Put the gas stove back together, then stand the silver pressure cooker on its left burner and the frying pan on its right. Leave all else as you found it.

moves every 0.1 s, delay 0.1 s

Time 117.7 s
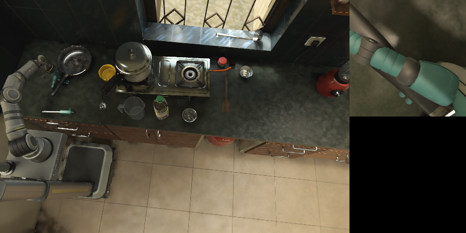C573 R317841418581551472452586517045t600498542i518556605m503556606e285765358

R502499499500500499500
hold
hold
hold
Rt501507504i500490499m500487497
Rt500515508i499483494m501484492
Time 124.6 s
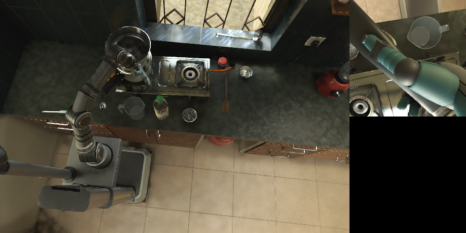C573 R473748390576552539455586475000t592528555i517531593m504529584e409725319

B500437501
B500441501
B500446500
B500451500
B500457500
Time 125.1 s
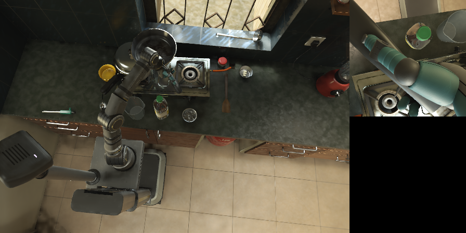C573 R504748387576552539455586475000t592528555i517531593m504529584e440725316

Rt496507502m501502501 B500464500
Rm501503502 B499471501
Rm501503502 B499478501
B500486500
Rt496507501m500497497 B501493500
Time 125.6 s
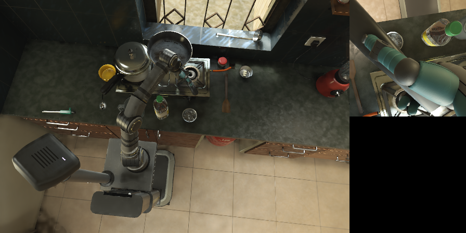C573 R521748385576552539455586475000t592528555i517533594m505533587e454725314

Rm499494495
hold
hold
hold
hold
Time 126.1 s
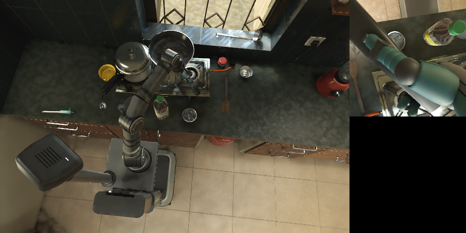C573 R521748385576552539455586475000t592529554i517532593m504530585e455725315

R502503500
R505507501
R509513502
R511517504
R515523505
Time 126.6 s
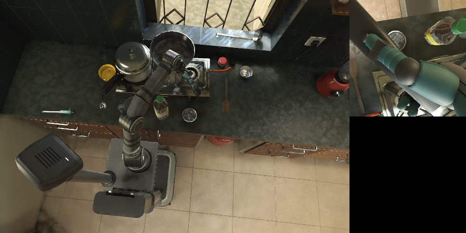C573 R523751386576552539455586475000t592529554i517532593m504530585e455725315

R518529506
R523536507
R526541508
R528544508
R528545508
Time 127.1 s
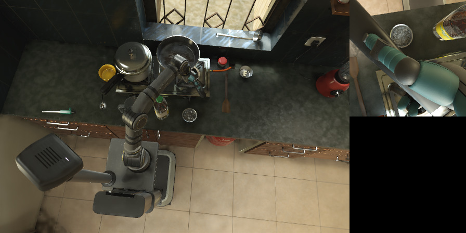C573 R533767390576552539455586475000t592529554i517532593m504530585e459729321

R528545508
R528544508
R526542508
R524538507
R520531506
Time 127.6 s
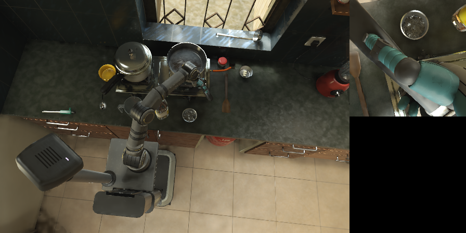C573 R546788394576552539455586475000t592529554i517532593m504530585e467738329

R516525505
R512519504m501500499
R509515503t495506503
R506508501m501499498
Rt495505503m501498496
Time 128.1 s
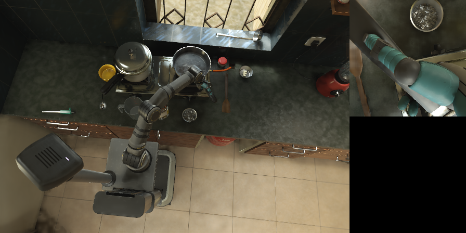C573 R552799396576552539455586475000t592529554i517532593m505532586e472744332

R500499500t496505503m501496495
Rm500494494
hold
R499499499
R499503497502500501500
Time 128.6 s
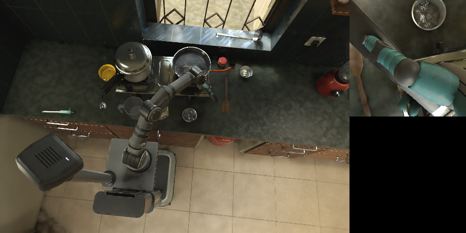C573 R553799396576551539455586475000t592528555i517532593m505530583e472744332

R499508495503500500500
R498512494503500498500e491495501
R498515494503500498500e490497502
R498515496e494499502
R499514497e499500501
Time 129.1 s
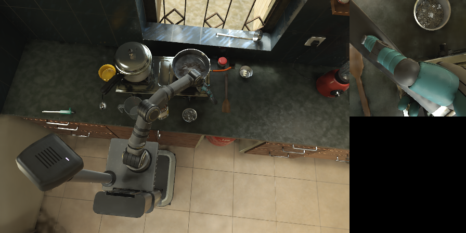C573 R552805394578548540458588476000t592528556i517531593m505529583e469743333

R499511499502500501500e501500500
R499509499e501501500
R499507499503500500500e501499499
R500506499e501499499
Re502499499
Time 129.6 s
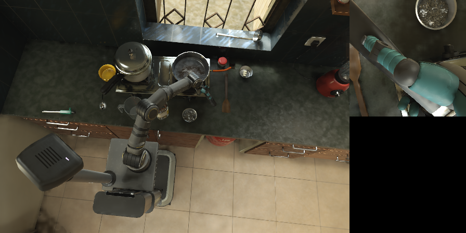C573 R552810394579546540460589477000t592528556i517531593m505529583e468744334

R499501500t497507500m500502503
Rm500504505
Rt497507499m500505506
Rm499504504
Rt502500497i500504505m499506508
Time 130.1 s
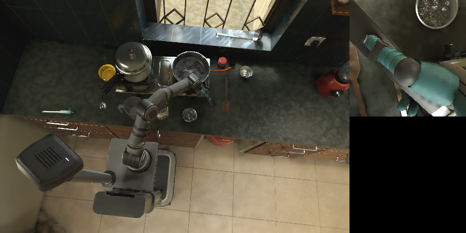C573 R552810394578546541459589478000t592529554i517531592m505533588e468744334

Rt507489494i499515509m499513510
Rt507486493i498515508m500514510
Rt506485494i497516507m500515509
R501501500498500499500t503484495i499516505m500511506
Rt501483495i501510503m500508505
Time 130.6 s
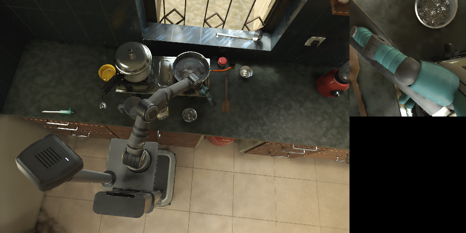C573 R552810394578546541459589479022t600515547i515549603m504550602e468744334

R500501500499500499500t500486495i503504501
R500500500t499491497
hold
hold
R489499494e497487491
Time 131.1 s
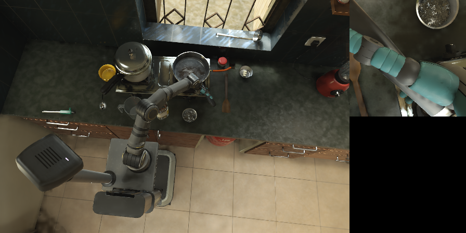C573 R552811394579546541460589477045t600498542i517555605m504556605e468744334

R477498488e488477485
R465490482
R460482479
R465470476
R474461472
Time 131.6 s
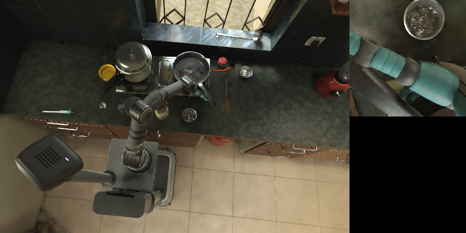C573 R540807387579546541460589478045t600498542i517555605m504556605e459731324

R486455469
R493455467
R497459469
R498465473
R499472479
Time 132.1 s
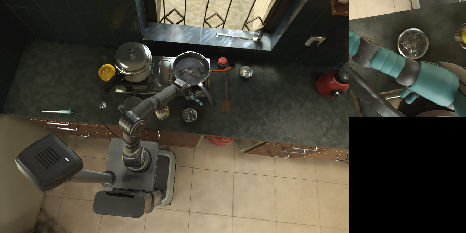C573 R534788373579546541460589478045t600498542i517555605m504556605e455721307

R499478484
R500486490
hold
hold
R500500501
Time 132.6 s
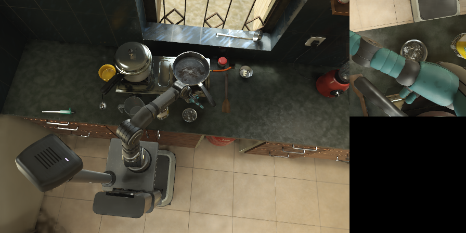C573 R534781368579546541460589477045t600498542i517555605m504556605e455719301

hold
hold
hold
hold
hold
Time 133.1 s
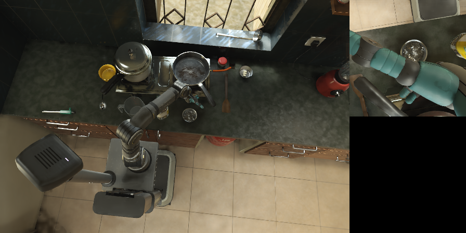C573 R534781368579546541460589477045t600498542i517555605m504556605e455719301

hold
hold
hold
hold
hold
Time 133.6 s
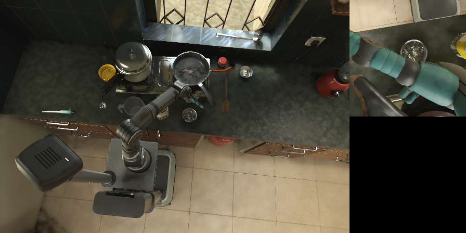C573 R534781368579546541460589477045t600498542i517555605m504556605e455719301

done
